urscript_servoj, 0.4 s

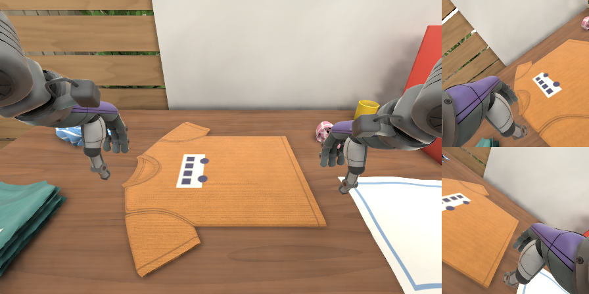R joints 94 56 -38 129 -123 100 -127, 507 -214 104, 0 0 -100, 100 0 0, 56, tips 15 11 124, 21 82 126, 4 82 125, -12 82 122. L joints 115 57 -56 127 65 -97 60, 509 191 138, 0 0 -100, -100 0 0, 55, tips 15 -12 124, 21 -82 126, 4 -82 125, -12 -82 122. Torso joints 250. Base. Head 0 35. Camera 219 0 368, 82 0 -58, 0 -100 0
servoj([1.6481, 0.9801, -0.6577, 2.2429, -2.1430, 1.7416, -2.2224]) # right
rq_move(107) # right
set_thumb([0.015, 0.011, 0.124]) # right
set_index([0.021, 0.082, 0.126]) # right
set_middle([0.004, 0.082, 0.125]) # right
set_ring([-0.012, 0.082, 0.122]) # right
servoj([2.0059, 0.9991, -0.9697, 2.2138, 1.1323, -1.6934, 1.0515]) # left
rq_move(108) # left
set_thumb([0.015, -0.012, 0.124]) # left
set_index([0.021, -0.082, 0.126]) # left
set_middle([0.004, -0.082, 0.125]) # left
set_ring([-0.012, -0.082, 0.122]) # left
set_torso([0.250])
set_base([0.000, 0.000, 0.0000])
set_head([-0.0009, 0.6180])

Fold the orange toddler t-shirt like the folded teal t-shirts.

servoj([1.6103, 0.9378, -0.7140, 2.2903, -2.2216, 1.7430, -2.1534]) # right
rq_move(154) # right
set_thumb([0.015, 0.020, 0.124]) # right
set_index([0.021, 0.072, 0.126]) # right
set_middle([0.004, 0.072, 0.125]) # right
set_ring([-0.012, 0.072, 0.122]) # right
servoj([1.9271, 1.0033, -1.0039, 2.2884, 1.0531, -1.6641, 1.1203]) # left
rq_move(154) # left
set_thumb([0.015, -0.021, 0.124]) # left
set_index([0.021, -0.071, 0.126]) # left
set_middle([0.004, -0.072, 0.125]) # left
set_ring([-0.012, -0.072, 0.122]) # left
set_base([0.000, 0.000, 0.0002])
